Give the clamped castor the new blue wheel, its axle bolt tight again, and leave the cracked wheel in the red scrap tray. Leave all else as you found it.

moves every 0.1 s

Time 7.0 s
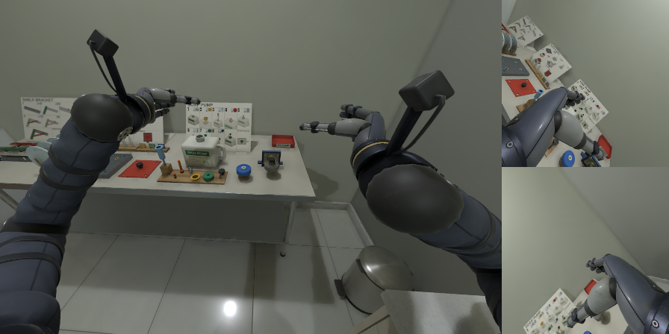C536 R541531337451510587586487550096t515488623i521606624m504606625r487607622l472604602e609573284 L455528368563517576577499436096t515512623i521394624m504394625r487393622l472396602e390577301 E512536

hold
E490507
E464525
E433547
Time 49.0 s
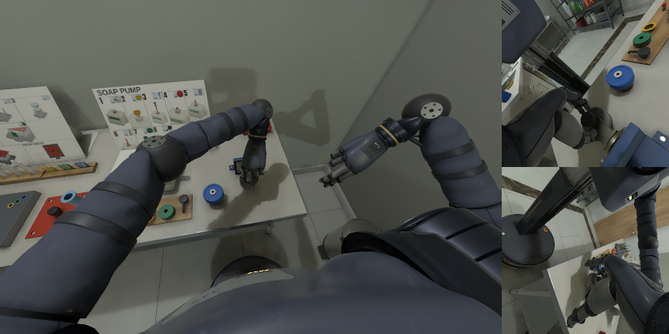C555 R565603319478594526423500436096t515488623i524605624m506606625r490540566l479539560e624591264 L499629333500600500521500598037t515479624i524428626m506427625r490460566l479461560e456567302 E484555

L500500500501499500500t500496500i500506500m500505500
L500500500500498500500t500497500i500506500m500505500
L499499500500497500500t500497500i500503500m500505500
L500500500500494500500t500497500i499500499m500505500
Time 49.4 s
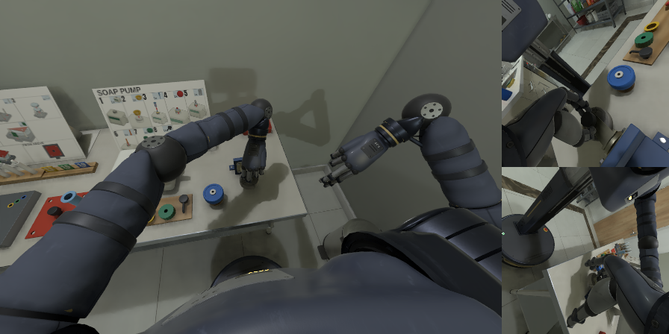C555 R565603319478594526423500436096t515488623i524605624m506606625r490540566l479539560e625591264 L499628333500600500519500598027t515475624i524433626m506433626r490460566l479461560e455567302 E484555

L500500501500484500500t499500500i499503499m500501499e489499501
L499500501500472500500t500494499i499507499m500503499r500500499l500500499
L499500500500459500500t501487497i499510498m500506497r500500497l500500497
L500500500500450500500t502484496i498511497m499509497l501500497e450510496
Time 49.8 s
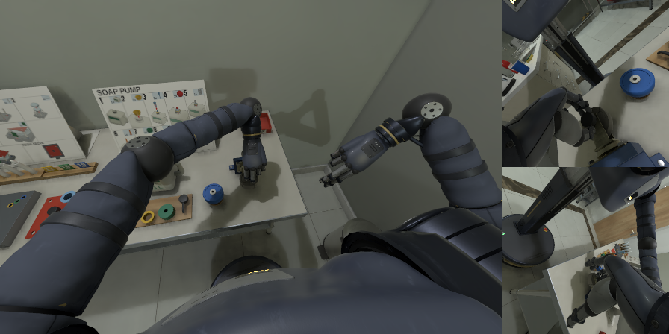C555 R565603319478594526423500436096t515488623i524605624m506606625r490540566l479539560e624591264 L499628333500600500489500599026t514474624i524434626m506433626r490460565l479461559e446569302 E484555

L500500501500446500500i498510497r500500497
L500500501500445499500t502484496i498511497m499509497r500500497l501499498
L500500501500445499500l501500498e442507484
L500500501500445499500m500508497r500500497l500500498
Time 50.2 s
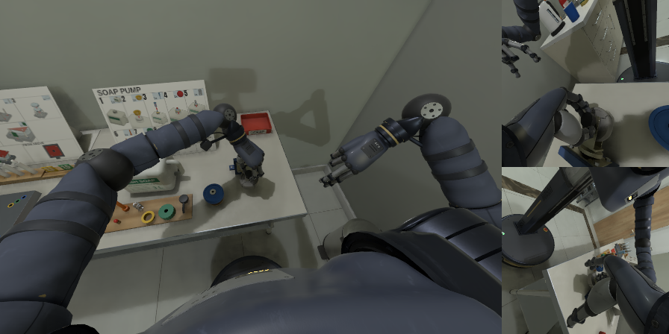C555 R565603319478594526423500436096t515488623i524605624m506606625r490540566l479539560e625591264 L499629333499600500415499553024t515474624i524435626m506435625r491460561l479460556e423573298 E484555

L499500501501450499500r500500497l500500498
L499500501501455499500
L499500501500458500500r499499498l500499498
L499500500500461500500
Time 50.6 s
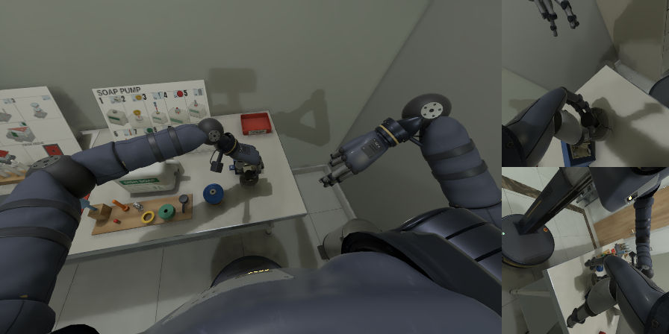C555 R565603319478594526423500436096t515488623i524605624m506606625r490540566l479539560e625591264 L499628333499600500401499486024t515474624i524435626m506435625r491460558l479460553e408571292 E484555

L499500500501463500500
L499501500500463500500r500499499l500499498e495503496
L499501500500461500500
L500500500500460500500
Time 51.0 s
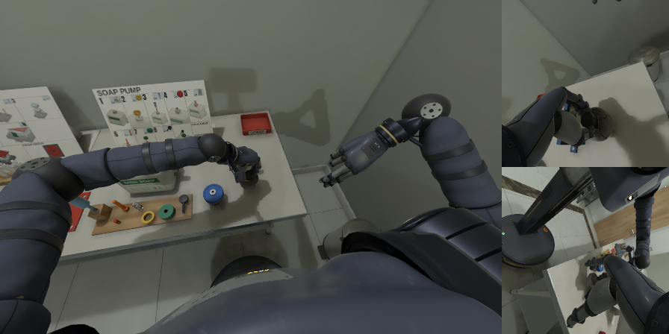C555 R565603319478594526423500436096t515488623i524605624m506606625r490540566l479539560e624591264 L499629333500600499424499435024t514474624i524435626m506435625r490459557l478459551e405571291 E484555

L500500500500455500500r500499499
L500500500500449500500
L500500500501446500500e537521509
L500500500501445501500
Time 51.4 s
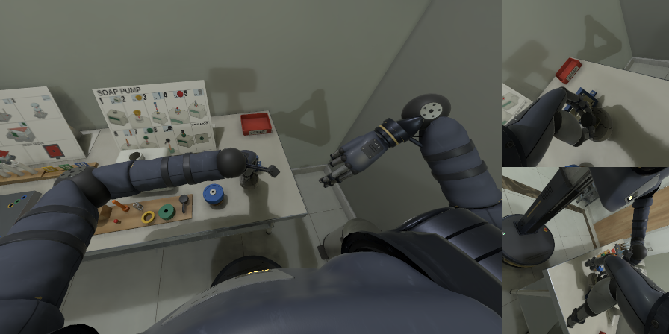C555 R565603319478594526423500436096t515488623i524605624m506606625r490540566l479539560e625591264 L499628333501600500486500401024t514474624i524435626m506435625r490458556l478458551e415580292 E484555

L500500500500445501500
L500500500499445501500e551509509
L500500500499446501500e548488514
L501500500499446501500e544463520
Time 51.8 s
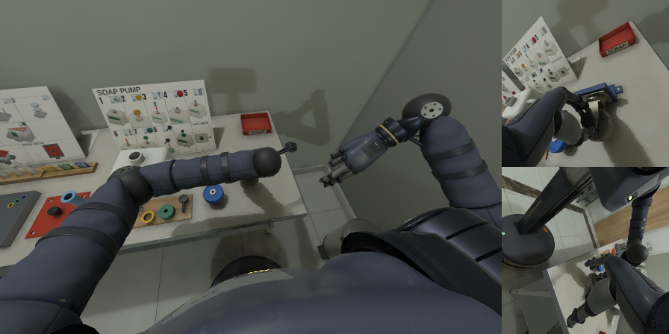C555 R565603319478594526423500436096t515488623i524605624m506606625r490540566l479539560e625591264 L499628333501600500563499422024t514474624i524436626m506435625r490458556l478458551e436583297 E484555

L500500500500454501500e536457518
L500500500500466501500e527467511
L500499500499481501500
L500500500499493500500t504483495r500499499
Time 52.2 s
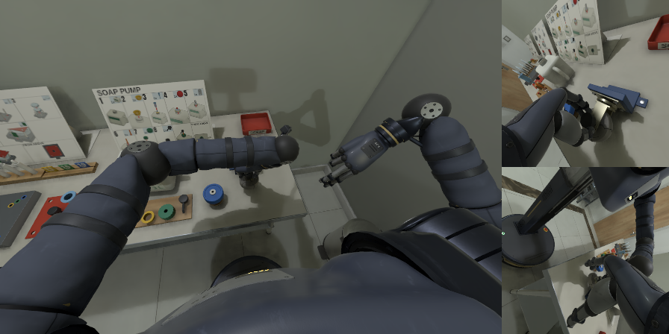C555 R565603319478594526423500436096t515488623i524605624m506606625r490540566l479539560e624591264 L499628333500600501593501464024t513474624i524436626m506435625r490458556l478458551e447571302 E484555

hold
hold
Lt504484496i498509497m500506498
L500500500499501500500t502493499i499504499m500503499
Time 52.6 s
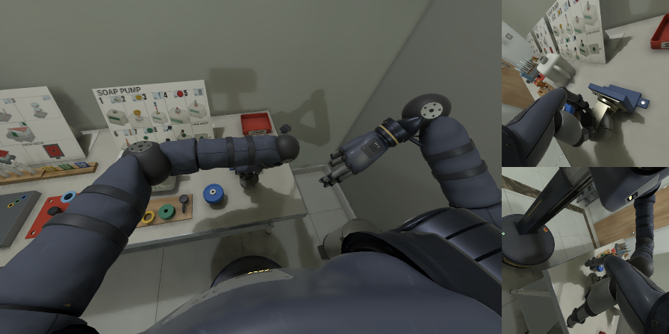C555 R565603319478594526423500436096t515488623i524605624m506606625r490540566l479539560e625591264 L499628333500600500594500465024t513474624i524436626m506435625r490457556l478458551e447571302 E484555

L500500500500503500500t500501500i500499500m500499500
L500500500500507500500t500502500i500498500m500498500e497493502
L500500499500517500500t500503500i500497500m500497500
L500500499500528500500t500504500i500497500m500496500e481499500
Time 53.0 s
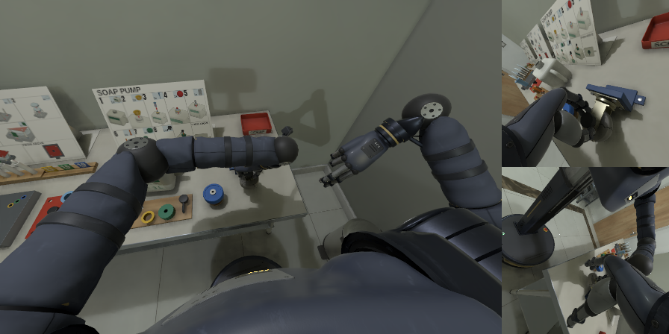C555 R565603319478594526423500436096t515488623i524605624m506606625r490540566l479539560e624591264 L499628333500600500588500452029t514476624i524433626m506432625r490457556l478458551e445568302 E484555

L500500500499541500500t500505500i500493500m500494500r500501502l500501501e467512495
L500500500499550500500t501502500r500502506l500502505e458518491
L499500500500553499500i500496500r500502504l500502504e453509490
L499500500501554499500r500503504l501501506
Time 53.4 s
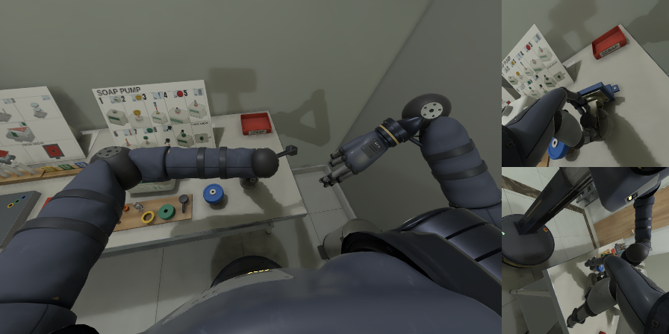C555 R565603319478594526423500436096t515488623i524605624m506606625r490540566l479539560e625591264 L500628333500600499546499411038t514480624i524427626m506427625r490459559l478460553e429573299 E484555

L499500500501554499500t501500500r500501505
L500500500500554499500l501500504
L500500499500554500500l500500502
L499499499500552499500r500500502e472474492
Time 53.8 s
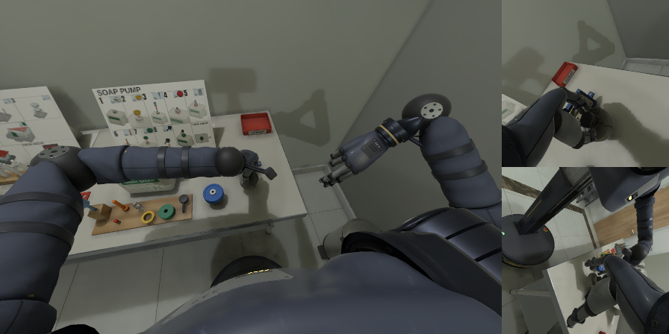C555 R565603319478594526423500436096t515488623i524605624m506606625r490540566l479539560e625591264 L499629333499600500458499409038t515480624i524427626m506427625r490460565l479461559e411567295 E484555

L499499500499544499500
L500499502499536499500
L500500501500533499500
L500499501500531499500
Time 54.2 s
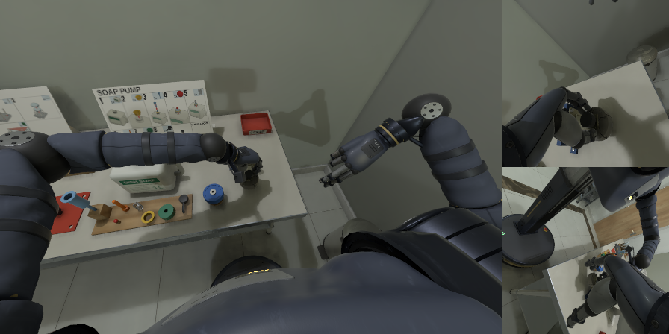C555 R565603319478594526423500436096t515488623i524605624m506606625r490540566l479539560e625591264 L499629333499600500418499443038t515480624i524427626m506427625r490460566l479461559e407557294 E484555

L499499502500530499500
L500499501500530499500e503522499
L501500500500531499500e505537497
L500500500500537500500e516544499
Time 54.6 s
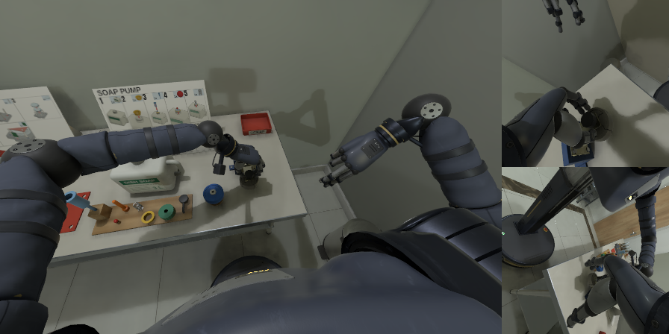C555 R565603319478594526423500436096t515488623i524605624m506606625r490540566l479539560e625591264 L499628333500600500401500485038t515480624i524427626m506427625r490460566l479461559e408564294 E484555

L500500500500544500500
L500501500500549500500
L500500501500553500500
L500500500500554501500
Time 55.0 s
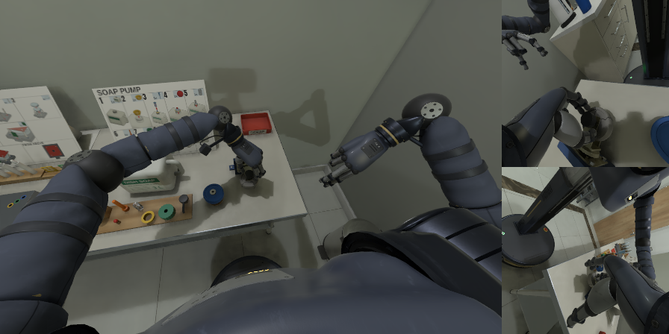C555 R565603319478594526423500436096t515488623i524605624m506606625r490540566l479539560e625591264 L499628333501600500419501558038t515480624i524427626m506427625r490460566l479461559e424573298 E484555

L501500500501555501500
L500500500501555501500
L500499500501555501500e556484506
L499499501501547502500
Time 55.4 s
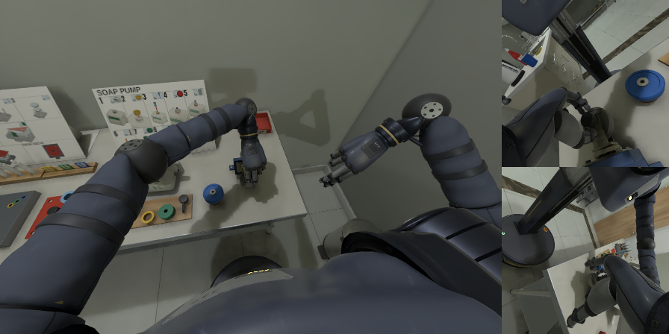C555 R565603319478594526423500436096t515488623i524605624m506606625r490540566l479539560e625591264 L500628333502600500487501599038t515480624i524427626m506427625r490460566l479461559e447569302 E484555

L499499501501535502500
L499499501501521502500
hold
hold
